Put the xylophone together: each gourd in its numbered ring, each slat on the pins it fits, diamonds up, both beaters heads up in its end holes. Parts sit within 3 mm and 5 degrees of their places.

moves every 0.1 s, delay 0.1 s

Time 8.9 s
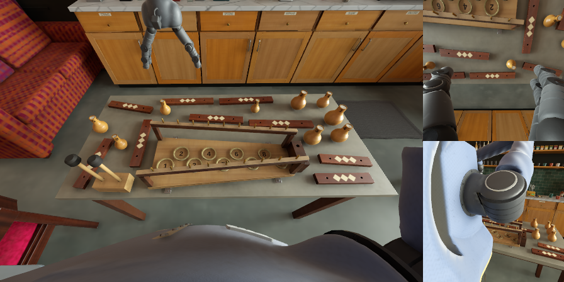C555 R471577390501600500400501505153t500408677i515590678m485590678e570467347

R499499499
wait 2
Re499500503
hold
Re499499504
Re499499505
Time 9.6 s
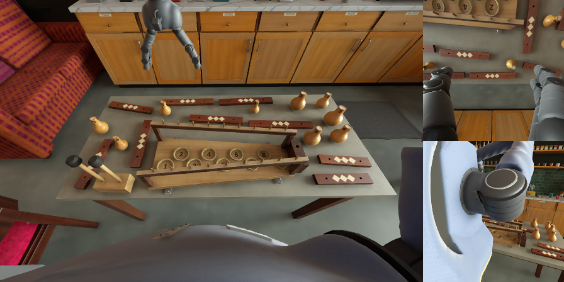C555 R471578390501600500400501505153t500408677i515590678m485590678e570468348

R499499499e499497506
Re499497506
Re499496506
R499500499e499496507
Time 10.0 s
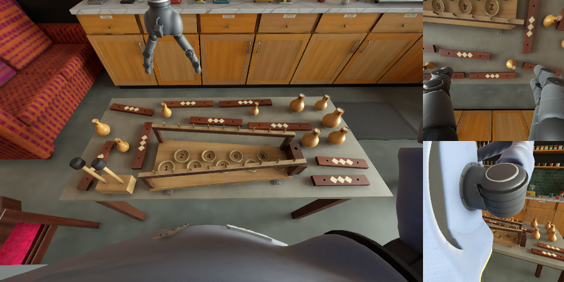C555 R471583390501600500400501505153t500408677i515590678m485590678e570470349

Re499496508
R499500499e499495508
Re499494508
Re499494508
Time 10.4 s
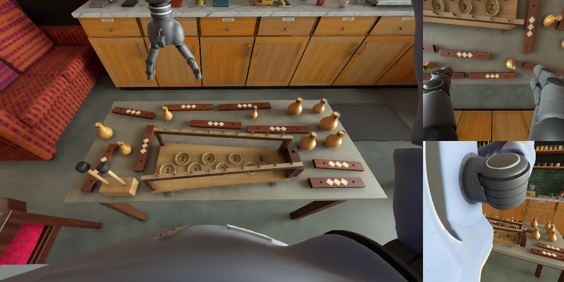C555 R471590390501600500400501505153t500408677i515590678m485590678e570474352

Re499494508
Re499493508
Re499493509
Re498493509
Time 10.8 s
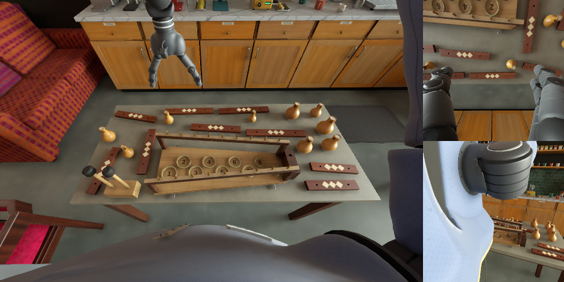C555 R471597390501600500400501505153t500408677i515590678m485590678e570478354

R499500499e498493509
Re498493508
Re498494508
Re498494508
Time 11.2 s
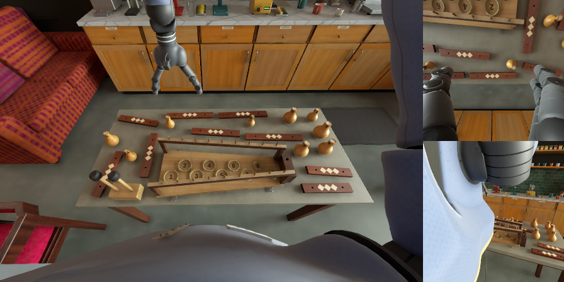C555 R471607390501600499400501505153t500408677i515590678m485590678e569484357

Re498493508
Re498493508
Re498494508
Re498494508
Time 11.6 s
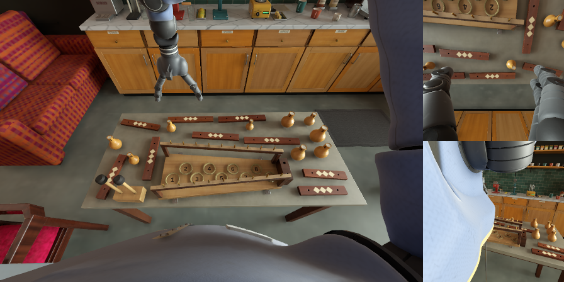C555 R471617390501600499400501505153t500408677i515590678m485590678e568489361

Re497493508
Re497493508
Re497493507
R499499499e497494507
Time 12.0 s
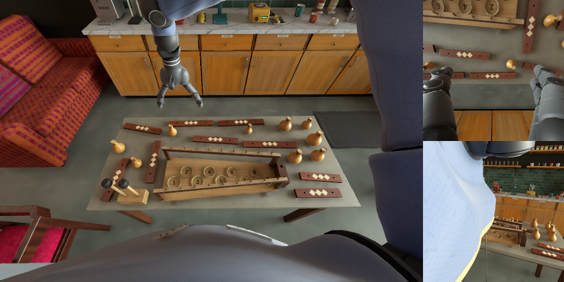C555 R471626390501600499400501505153t500408677i515590678m485590678e567495363

Re497494507
Re496493507
Re496494507
Re496494506
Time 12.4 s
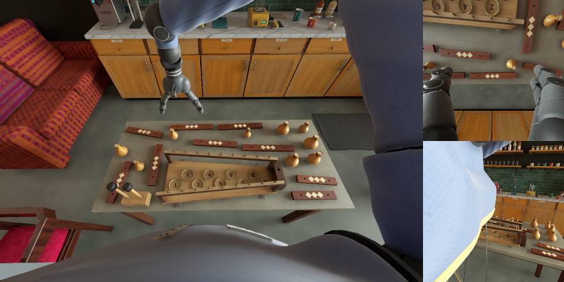C555 R471635390501600499400501505153t500408677i515590678m485590678e566501365

Re497494506
R499499499e497495506
Re497495505
Re497496504
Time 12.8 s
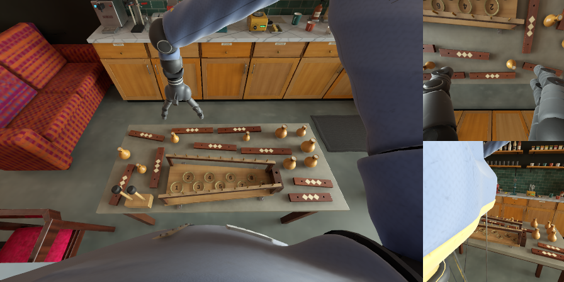C555 R471644390501600500400501505153t500408677i515590678m485590678e565507367

Re498497504
R499498499e498497503
Re498498503
Re498499503
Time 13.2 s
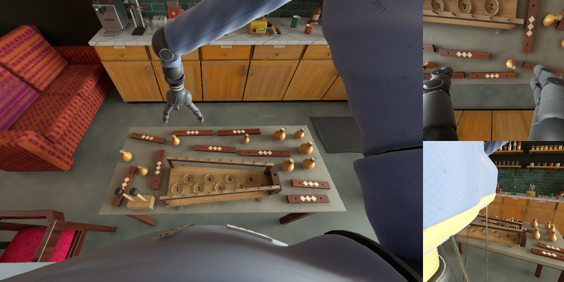C555 R471650390501600500400501505153t500408677i515590678m485590678e564510368

hold
Re498500502
hold
Re499499501
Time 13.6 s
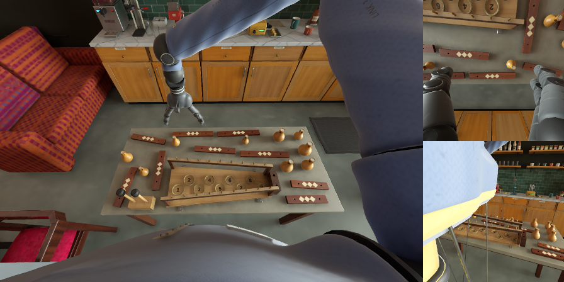C555 R471654390501600500400501505153t500408677i515590678m485590678e563513369

hold
R499497499
hold
hold
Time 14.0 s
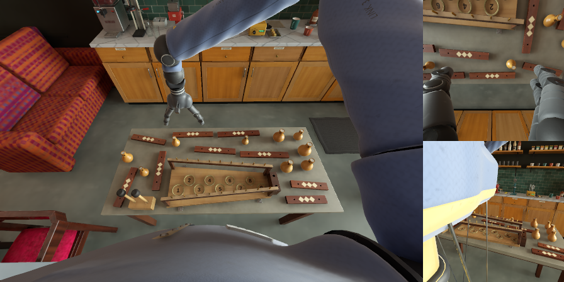C555 R471654390501600500400501505153t500408677i515590678m485590678e563513369

hold
R500499499
R502499500500501500500 B499501502
R506499502 B498502504
R510498503500501500500 B497503506
R514498504500502499500 B496505508
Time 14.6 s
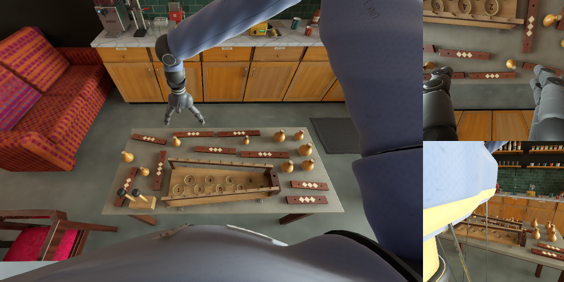C555 R473654390500600500400501506153t500408677i515590678m485590678e565513369

R518499506500503499500 B495506511
R521499507 B495507513
R526499508500503500500e523499499 B494508515
R529499509500504500500 B492509516
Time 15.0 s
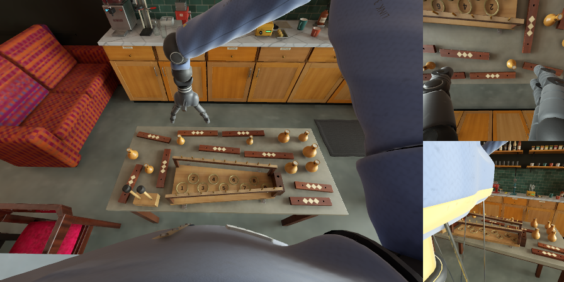C555 R479654393501600499400501509153t500408677i515590678m485590678e571513369

R532499509500504500500 B491510518
R534499508501504500500 B491510520
R537498509501504500500e531498495 B491511521
R539499509500504499500 B490512522
